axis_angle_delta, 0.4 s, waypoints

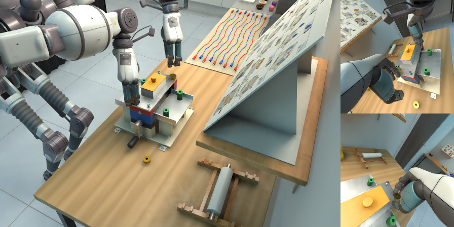R 667 -94 974, 1 0 -100, 51 -86 0, 17, tips 22 40 152, 33 78 154, 8 78 154. L 688 153 999, -1 0 -100, -70 72 1, 42, tips 21 -27 153, 34 -89 154, 9 -90 154. Base. Camera 1121 -716 1607, -32 65 -68, 89 45 1

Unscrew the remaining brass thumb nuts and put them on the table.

right position: 0.1 -0.1 -0.1; rotation: -0.17 0.98 -0.09 0.5; gripper: 0.0; thumb: 0.5 4.3 -2.1; index: -0.3 -2.4 -1.0; middle: -0.1 -2.1 -1.0
left position: 3.6 -5.2 1.8; rotation: 0.01 0.02 -1.00 10.5; gripper: 4.3; thumb: 0.0 0.0 0.0; index: 0.0 0.0 0.0; middle: 0.0 0.0 0.0
base: 0.0 0.0 0.0
